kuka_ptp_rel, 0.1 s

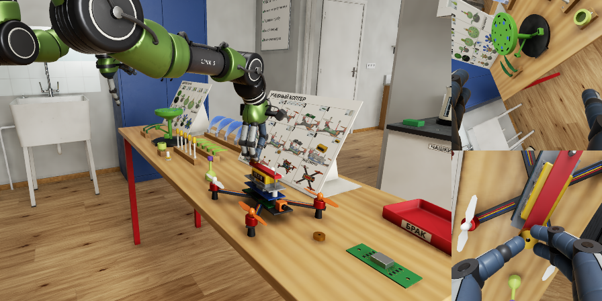R joints -10 12 71 6 -45 170, 591 -124 913, -2 -1 -100, -96 -29 2, 7, tips 0 -11 142, 12 13 146, -12 14 145. L joints 34 0 109 0 -103 0, 481 494 1065, 59 41 -70, -58 -39 -72, 126, tips 0 75 145, 12 -74 147, -12 -74 147. Torso joints 830. Base. Camera 47 -690 1148, 59 76 -27, 79 -62 -1

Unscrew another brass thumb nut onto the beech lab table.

R: PTP_REL {A1 0.40, A2 0.29, A3 -0.62, A4 2.57, A5 -0.14, A6 -3.86}
R: GRIP(0.0)
L: PTP_REL {A1 -0.07, A2 0.10, A3 -0.14, A4 -0.03, A5 0.01, A6 0.06}
